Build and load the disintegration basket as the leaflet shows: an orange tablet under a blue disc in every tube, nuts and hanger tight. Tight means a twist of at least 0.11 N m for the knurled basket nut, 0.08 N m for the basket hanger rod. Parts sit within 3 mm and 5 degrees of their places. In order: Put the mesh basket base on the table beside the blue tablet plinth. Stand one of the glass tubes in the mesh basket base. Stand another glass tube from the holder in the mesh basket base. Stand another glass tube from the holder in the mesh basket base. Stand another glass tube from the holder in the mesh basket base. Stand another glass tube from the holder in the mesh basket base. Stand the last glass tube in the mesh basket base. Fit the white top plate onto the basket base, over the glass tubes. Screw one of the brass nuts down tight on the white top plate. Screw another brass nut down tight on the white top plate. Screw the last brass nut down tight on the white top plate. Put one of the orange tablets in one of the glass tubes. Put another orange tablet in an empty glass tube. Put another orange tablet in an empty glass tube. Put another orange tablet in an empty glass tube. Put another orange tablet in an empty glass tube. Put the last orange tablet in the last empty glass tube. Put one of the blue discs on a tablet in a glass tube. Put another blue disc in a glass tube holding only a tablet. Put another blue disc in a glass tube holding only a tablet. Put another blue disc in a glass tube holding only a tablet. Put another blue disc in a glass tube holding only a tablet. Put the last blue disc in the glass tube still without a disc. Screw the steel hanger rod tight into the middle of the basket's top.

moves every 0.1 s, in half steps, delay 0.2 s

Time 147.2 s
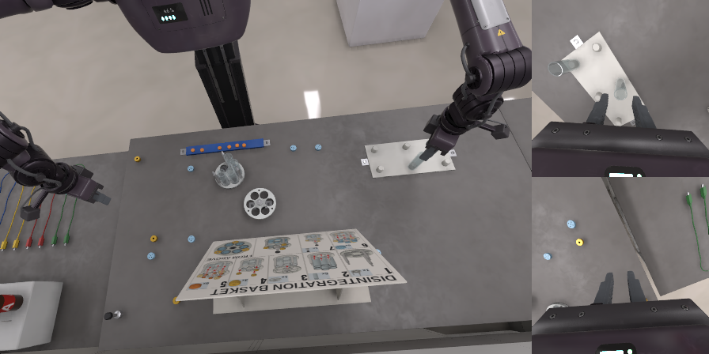C566 R373665305500600500405500531023e326570356 L595676337500600500446500416040e575576402

L500528500
L499548502
L499562502
L499552502500500500500
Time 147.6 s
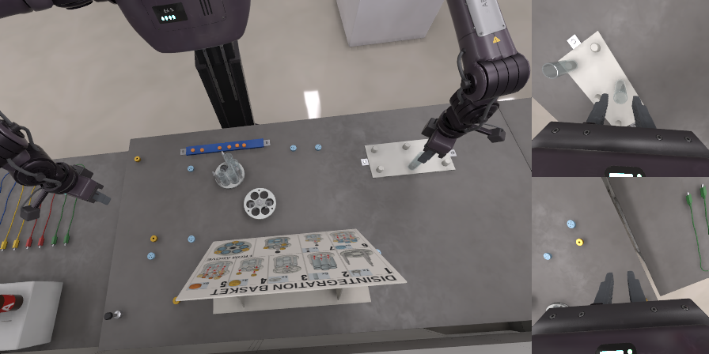C566 R373665305500600500405500531023e326570356 L595682337500600500445500416040e574577400

L497532501
L498514503
L498502503
hold
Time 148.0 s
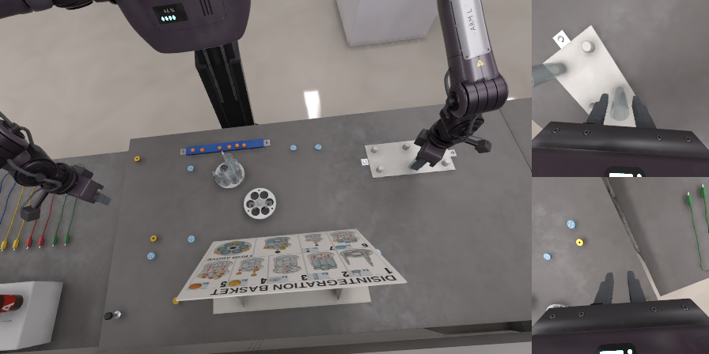C566 R374665305500600500405500531023e326570356 L595691337500600500446500416040e574580396

L499498502500500500481
L499498502
hold
hold
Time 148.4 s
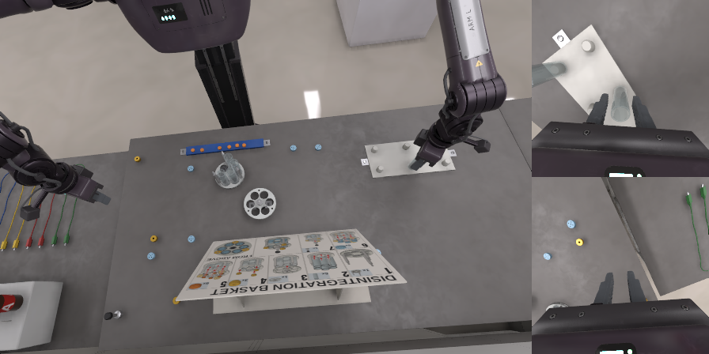C566 R373665305500600500405500531023e326570356 L595691337500600500446500416037e574580396

hold
hold
L499498502500500500494
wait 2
L498480503
L496458502
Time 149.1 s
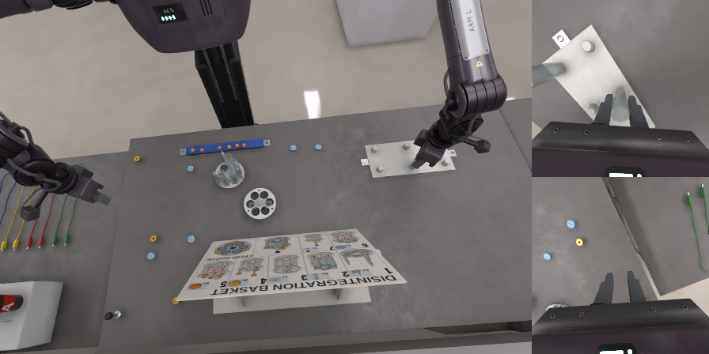C566 R374665305500600500405500531023e326570356 L595691337500600500446500416025e574580396

L497428501
L492402502
L464396501500504500500
L432408502502508501500
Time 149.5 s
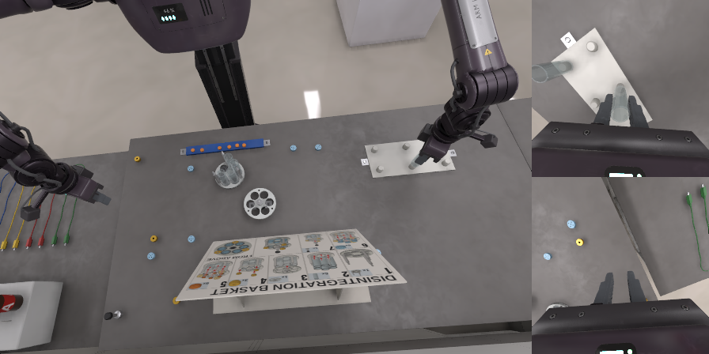C566 R374665305500600500405500531023e326570356 L595679337500600500446500416025e575577402

L403442500502512501500
L382474499500514500500
L372492500500516500500
L372498500502516501500
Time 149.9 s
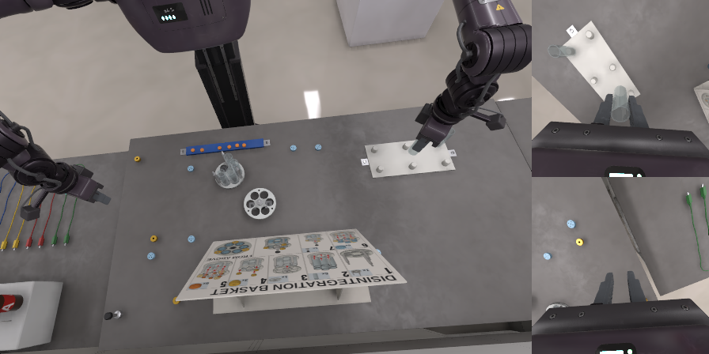C566 R373665305500600500405500531023e326570356 L579663337500600500440500420025e575576408

L372498500502516501500
L372498500501516503500e492484450
L372498500499516502500e487484438
L375496499500516500500
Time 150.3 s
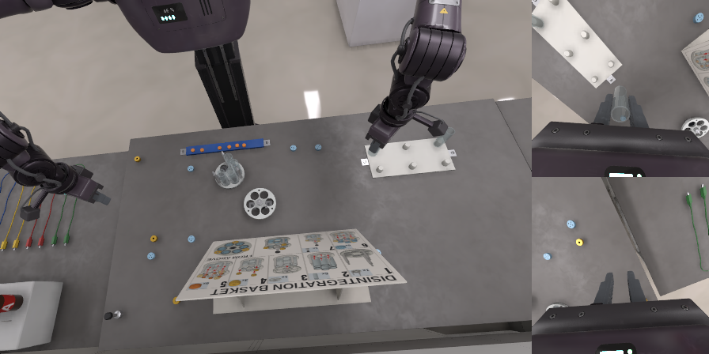C566 R373665305500600500405500531023e326570356 L551663336501600500430501428025e575574401

L374498501502516501500
L375498499501516503500
L373498498499516502500e454476400
L375498499499514502500e440468396
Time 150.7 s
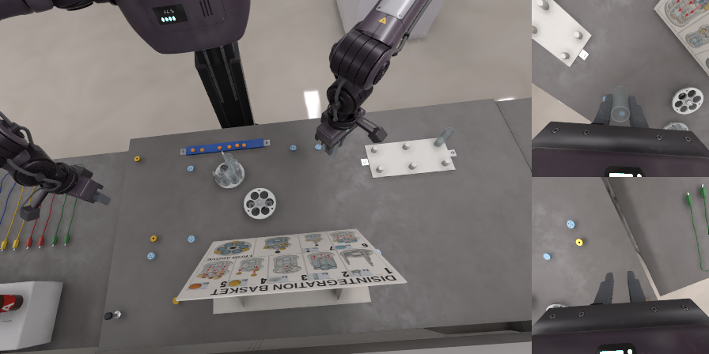C566 R373665305500600500405500531023e326570356 L523662336501600500422501437025e570572383

L377496500499514502500e431478399
L376498502500516500500e420488402
L375498499500516500500e404478406
L378498498500516500500e394480416
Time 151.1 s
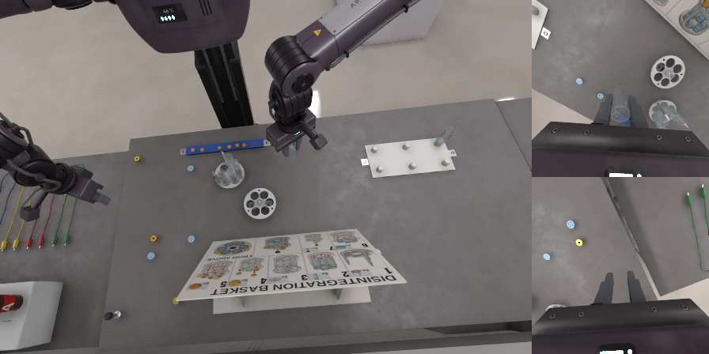C566 R373665305500600500405500531023e326570356 L498662335500600500416500446025e559567366

L377496500499516502500e391496429
L379498501499516502500e393502441
L383498502501516503500
L394496499499514502500
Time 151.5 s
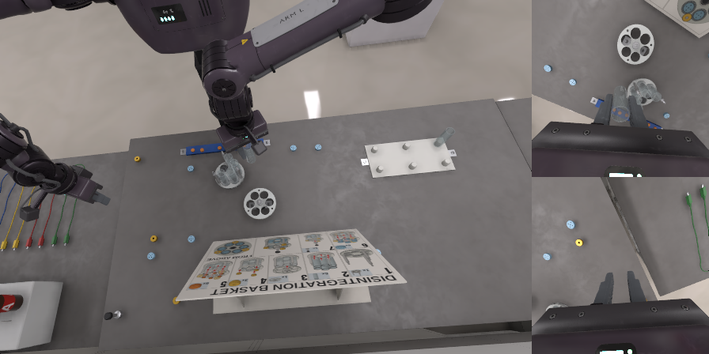C566 R373666305500600500405500531023e326570356 L466662334501600500409501458025e530564344

L423496501499510502500
L456498503e453492492
L482500503500502500500e476488497
Le487494499
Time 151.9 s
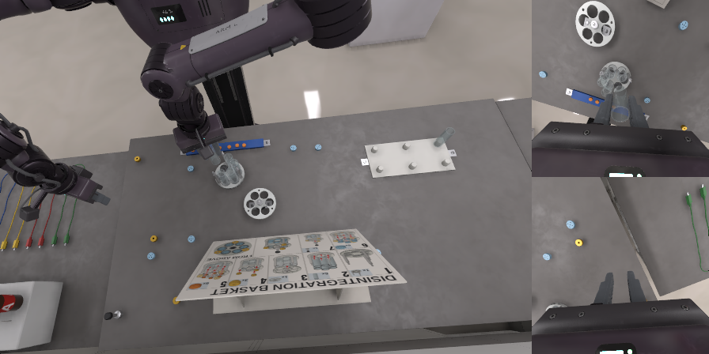C566 R373666305500600500405500531023e326570356 L445661334500600500406500466025e513564339

hold
hold
hold
hold
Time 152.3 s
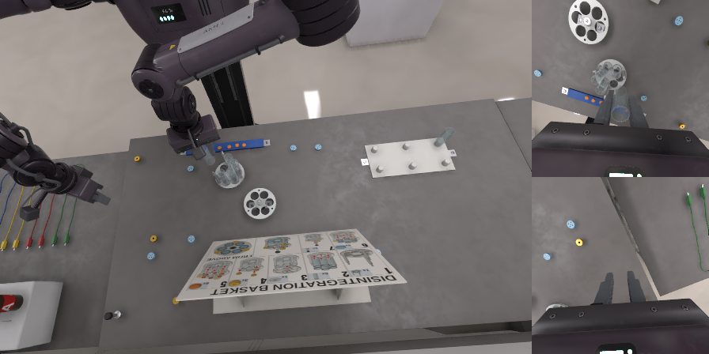C566 R373665305500600500405500531023e326570355 L444662334500600500406500467025e511563339

L503498502
L505498503
hold
hold
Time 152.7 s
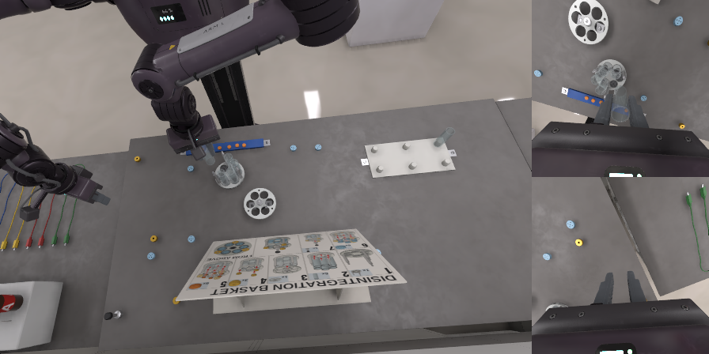C566 R373666305500600500405500531023e326570356 L444662334500600500406500467025e512563339

hold
L502516504
L504536505499498502500
L502568504
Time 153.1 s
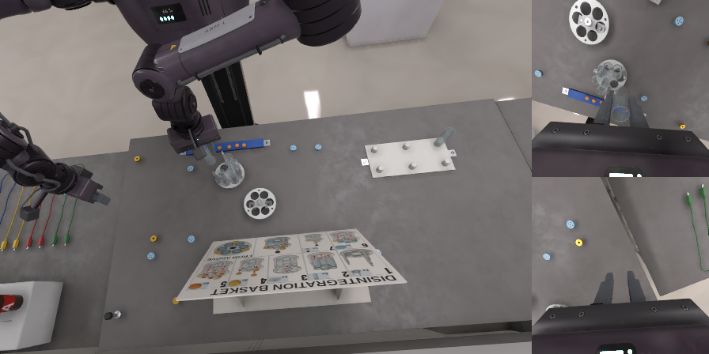C566 R373665305500600500405500531023e326570356 L445663334500600500406500467025e512564339

L501594503
L501594503
L502580504
L502554504
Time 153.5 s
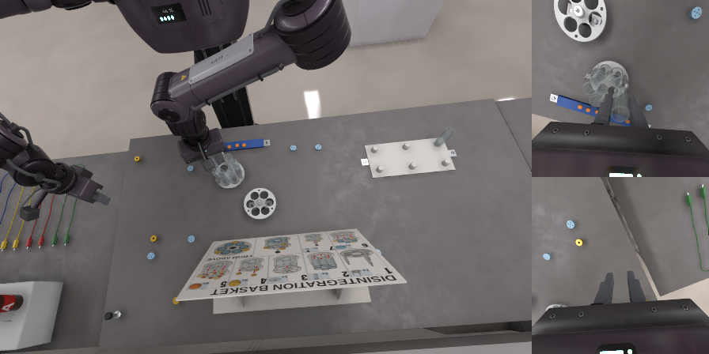C566 R373666305500600500405500531023e326570356 L445679334500600500406500466025e510572338

L502530504
L502518504
L502512501
L502506501
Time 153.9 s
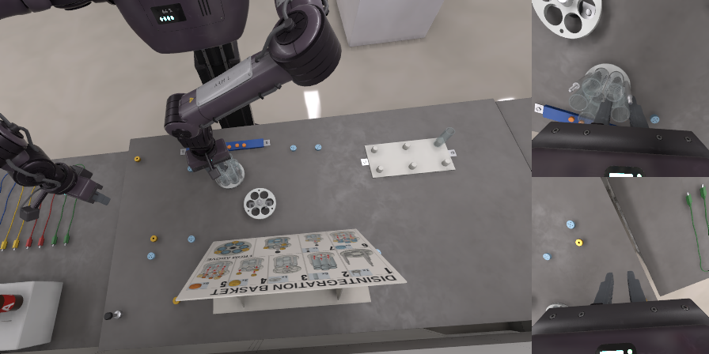C566 R373665305500600500405500531023e326570356 L445690335500600500406500466025e507580337

hold
hold
L501500503500500500510
L501500503500500500506
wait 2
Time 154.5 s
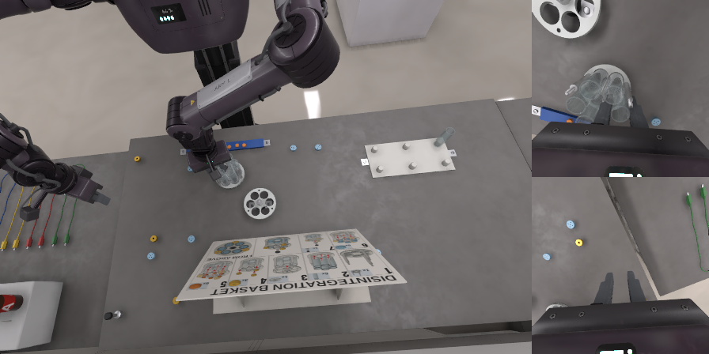C566 R373665305500600500405500531023e326570356 L445691334500600500406500466025e507582337

L503496502
L503482502e498484499
L502464501
L502434501
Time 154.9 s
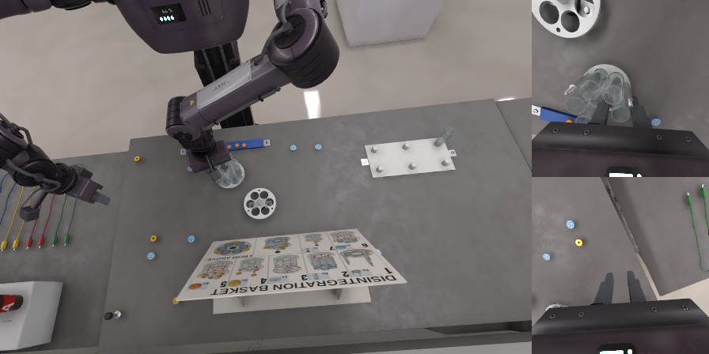C566 R373666305500600500405500531023e326570356 L445691334500600500406500466031e507580337

L511412505
L551426509500496500500
L591452513500494500509
L614478515500494500500e600470533
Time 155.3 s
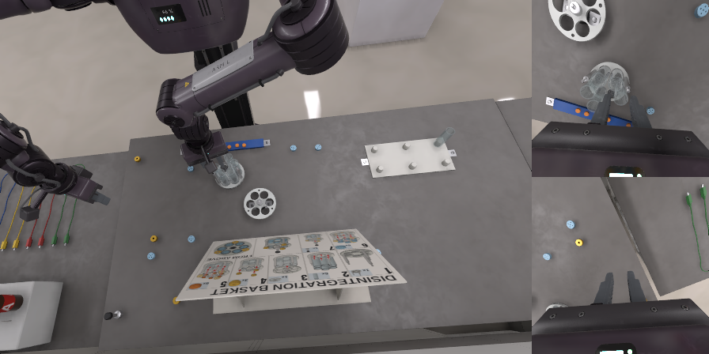C566 R373666305500600500405500531023e326570356 L447676335500600499406499466031e515570339

L621496518502492501500
L619502518502492501500
L620502517501494498500
L619502518501494498500
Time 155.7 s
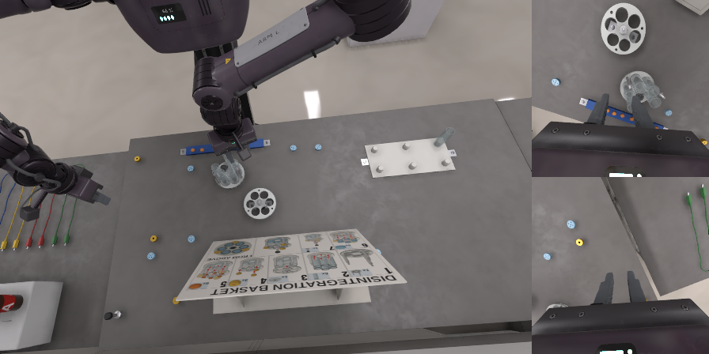C566 R373665305500600500405500531023e326570356 L472672338499600500408499460040e539566349

L619502518500492500500
L619504518500492500500e591520600
L620504517498494499500e581538611
L621504518499494497500e568532614
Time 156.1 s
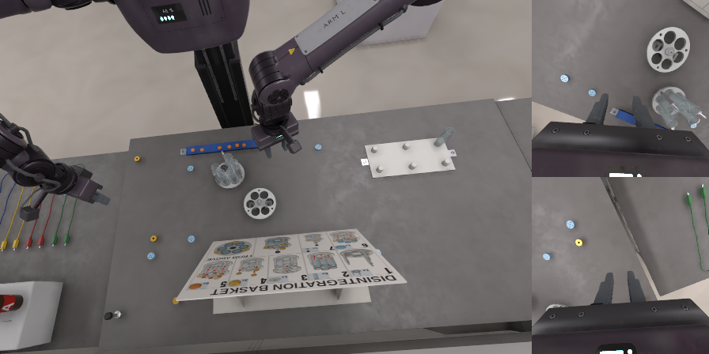C566 R373666305500600500405500531023e326570356 L498672341499600500411499455040e561567369

L621502518501492498500e549516609
L620502517500492500500e536520608
L618502516500492500500e526528604
L620504517501492498500
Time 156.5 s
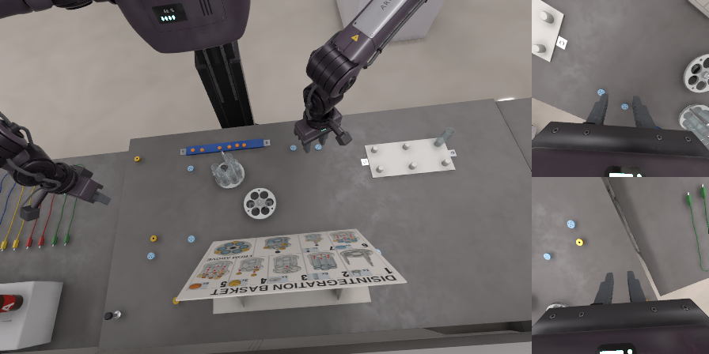C566 R373665305500600500405500531023e326570356 L525673345499600500413499451040e574573395

L620502517499494497500
L618502516499494497500
L617502517500492500500
L617502517500492500500
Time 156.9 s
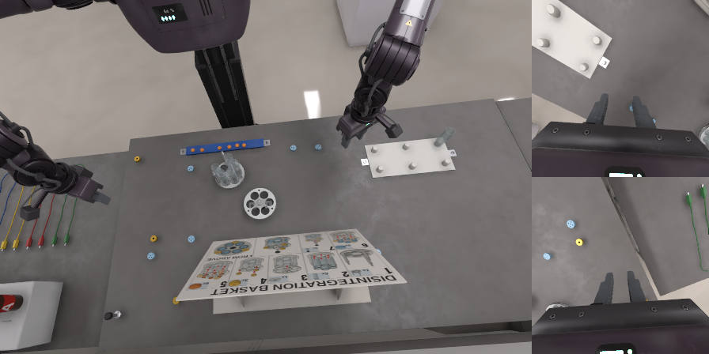C566 R373665305500600500405500531023e326570356 L552674348500600500416500446040e575578414

L617502517499492497500
L617502517499494497500
L618502516500494500500
L618502516500492500500
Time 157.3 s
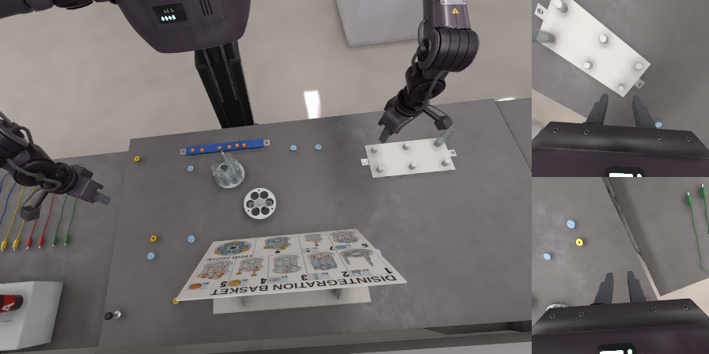C566 R373665305500600500405500531023e326570356 L579675351500600500419500441040e575579421

L615500513499492497500
L609500515499494497500
L597500514501494498500
L571500512
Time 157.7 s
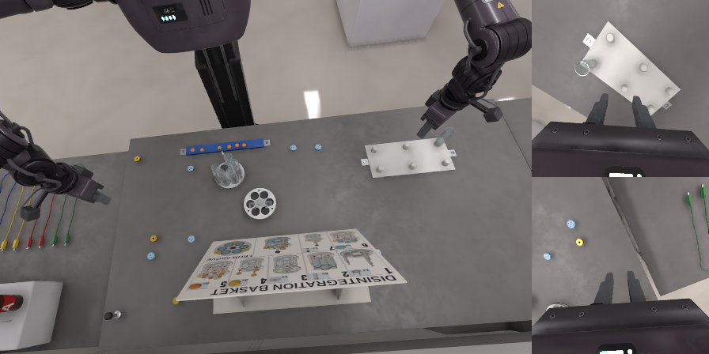C566 R374665305500600500405500531023e326570356 L605676355499600500422499437040e575579415

L542498505499498497500
L518498505
hold
hold
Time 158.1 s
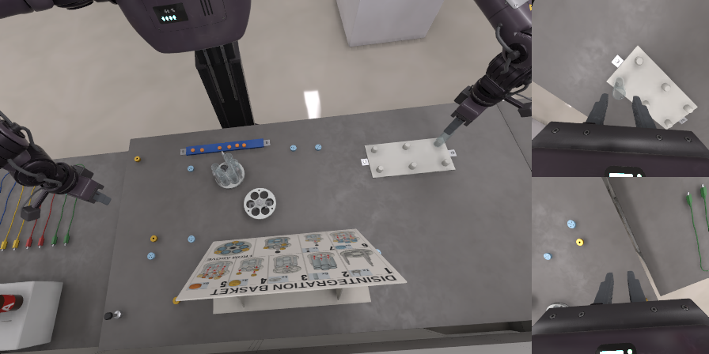C566 R374665305500600500405500531023e326570356 L619676356500600500424500435040e575579410

hold
hold
hold
L496498500
L493498500
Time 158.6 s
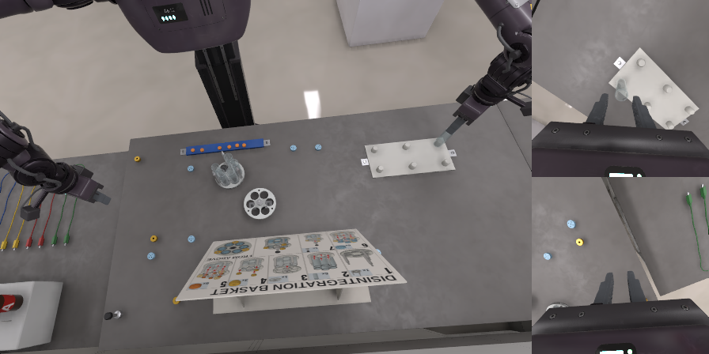C566 R374665305500600500405500531023e326570356 L619676356500600500424500435040e575579410

hold
hold
hold
L498510503
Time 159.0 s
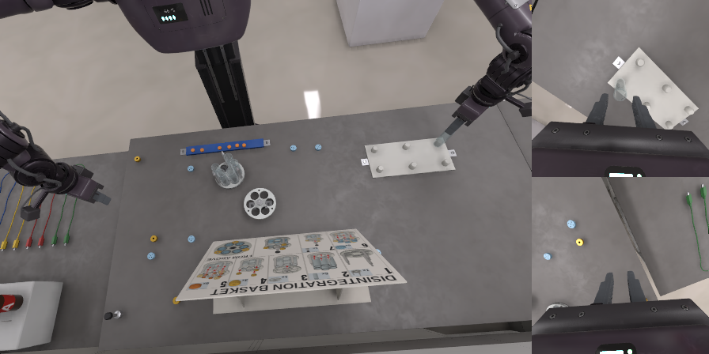C566 R374665305500600500405500531023e326570356 L619676356500600500424500435040e575579410

L498524503
L499544502
L497558501
L499550502
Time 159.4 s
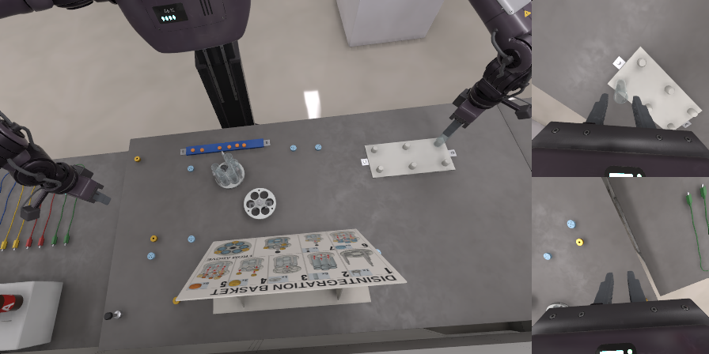C566 R374665305500600500405500531023e326570356 L619680356500600500424500435040e575579409

L499532502
L497512501
L496500502
hold
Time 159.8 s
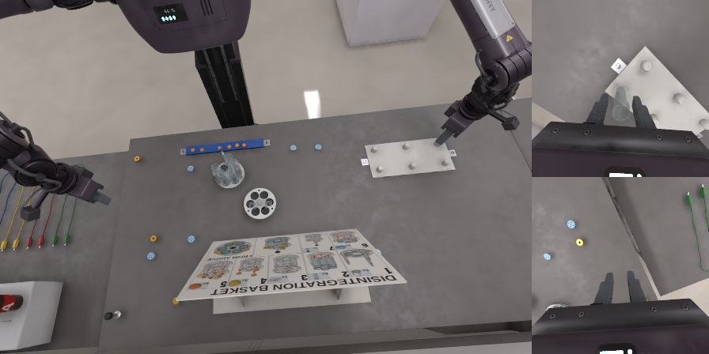C566 R374665305500600500405500531023e326570356 L619691356500600500424500435040e575582404

L499498502499500502481
hold
hold
hold
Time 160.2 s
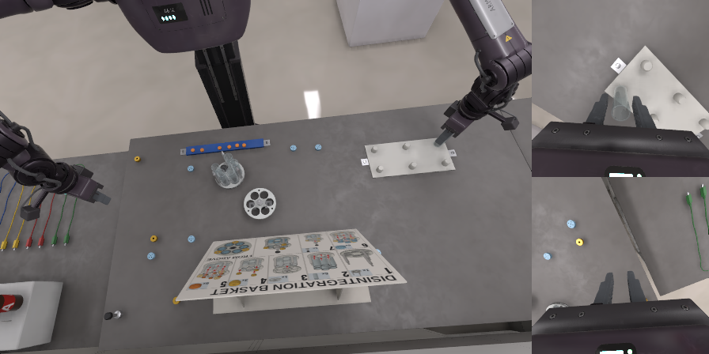C566 R374665305500600500405500531023e326570356 L619691356499600500424499435040e575582403

hold
hold
hold
L496496502501500498494
hold
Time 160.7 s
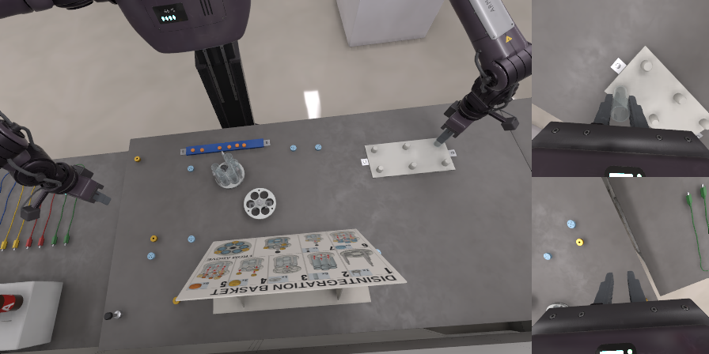C566 R374665305500600500405500531023e326570356 L619691356499600500424499435025e575582403

hold
L499498502
hold
L497496501
L497482501
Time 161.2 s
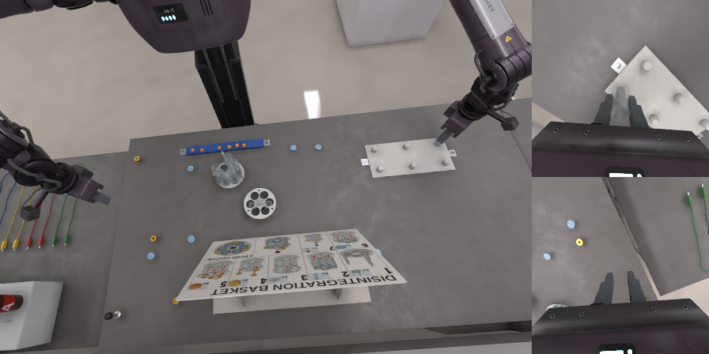C566 R374665305500600500405500531023e326570356 L619691356500600500424500435025e575582403

L499462502
L496430502
L491404504
L468398501499506502500
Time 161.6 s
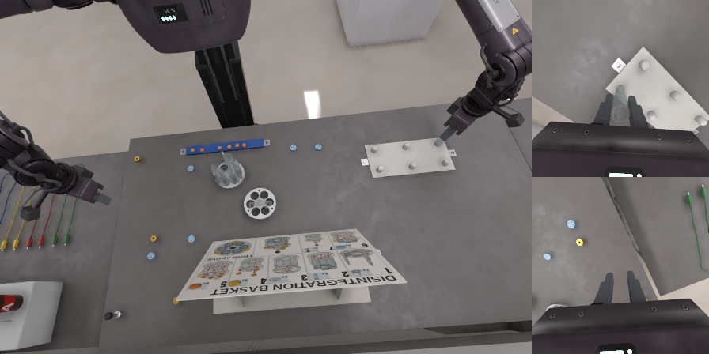C566 R374665305500600500405500531023e326570356 L619682356500600500424500435025e575580408

L440406497499514502500
L410438493502524501500
L388472490503530499500
L376490490502530501500
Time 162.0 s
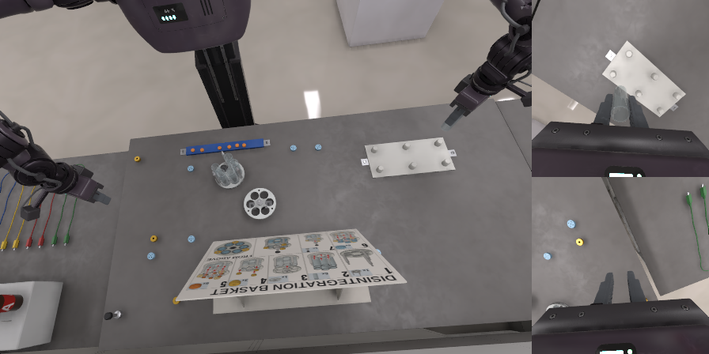C566 R374665306500600500405500531023e326570356 L607664355500600499418500443025e575579420

L373496491501532503500
L375498492499532502500
L375498492499532502500
L376498490500532500500
